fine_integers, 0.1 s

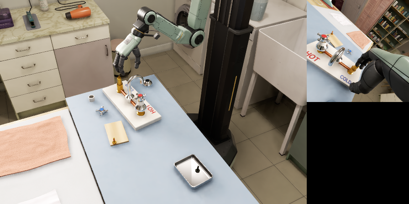R 540 62 141, -1 0 -100, 99 12 -1, 63, tips 19 15 149, 31 97 150, 8 97 150, -13 48 79. Base. Camera 1003 1190 957, -36 -67 -65, -88 47 0
53994,6222,14081,-20811,-23444,79,6282,1929,1503,14875,3077,9696,15021,815,9693,15014,-1334,4831,7935,0,0,0

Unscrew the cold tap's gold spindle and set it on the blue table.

57552,6547,15064,-22456,-21994,41,6261,1945,1495,14875,3078,9747,15018,811,9760,15008,-1338,4899,7859,14,0,1
